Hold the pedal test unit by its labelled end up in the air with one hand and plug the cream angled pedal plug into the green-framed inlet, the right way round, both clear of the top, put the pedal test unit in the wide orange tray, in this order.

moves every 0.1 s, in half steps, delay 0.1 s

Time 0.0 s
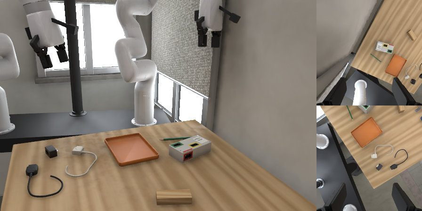C519 R418542465524597498482503402089e318490531 L545529497502599485438489422089e468493577

hold
R503510497503506503500 L490512491498508499500
R507526490507518506500 L475528478496520499500
R511544483514528510500 L459548463494534498500
R515554477517536513500 L445560452490544497500
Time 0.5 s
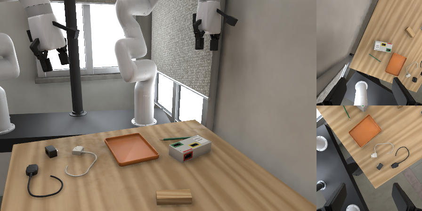C519 R418546464521598500474505404089e320490530 L541533494501599483431488429089e467494578

R516562474518544516500 L443572446488552497500
R519570472520548518500 L448582445487558494500
R519570470520548516500 L459586448487562496500
R521572471520548516460 L470586454487562496500
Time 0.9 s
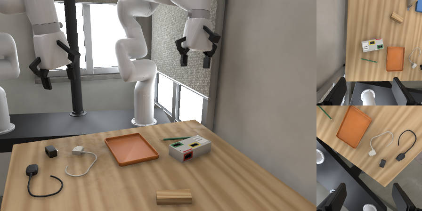C519 R422558459511599508445513418089e330490522 L531548484496597477409487460089e468495582

R521570471520548516460 L481586457487562496500
R521570473522548517460 L487586459487562496500
R519572470522550517469 L494586463485562495500
R519574472522548517500 L500586465485562495500
